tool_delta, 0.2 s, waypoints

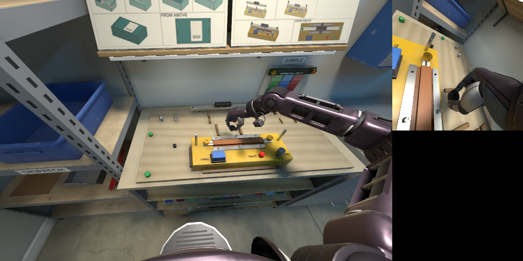R 155 413 383, 0 100 1, -81 0 59, 11, tips 13 22 104, 13 53 105, 6 38 53, -8 35 47, -18 35 42. Base. Camera 540, 0 75 66, 100 0 0

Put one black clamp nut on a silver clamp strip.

R532456489500501480489t501510497i502490497m500500500r500501499l500500500 B500500500
